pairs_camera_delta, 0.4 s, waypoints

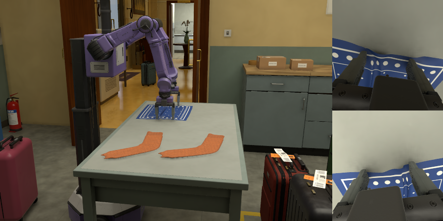R -6 37 1890, 1 95 31, -99 -3 12, 84. L 37 -45 2200, -1 98 21, 99 3 -12, 83. Base. Camera 682, 0 -97 -26

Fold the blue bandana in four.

R: position x=-19 y=-24 z=+42 rotation rx=+7.0 ry=+2.5 rz=-0.6 grip=-31 | L: position x=-26 y=-4 z=-34 rotation rx=-7.6 ry=+1.5 rz=+1.5 grip=-26 | base forward=+0 left=+0 turn_left=+0.0
